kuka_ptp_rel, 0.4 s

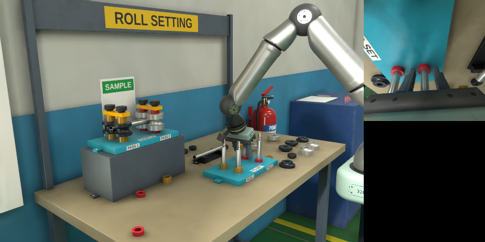R joints 83 33 15 114 -42 52 -38, 100 -440 888, -43 0 -90, 1 -100 0, 38. Torso joints 519. Base. Camera 1135 193 1272, -72 -66 -20, -67 74 -3

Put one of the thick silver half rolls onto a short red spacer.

PTP_REL {A1 2.14, A2 -8.39, A3 1.67, A4 -1.11, A5 6.10, A6 6.46, A7 -7.08}
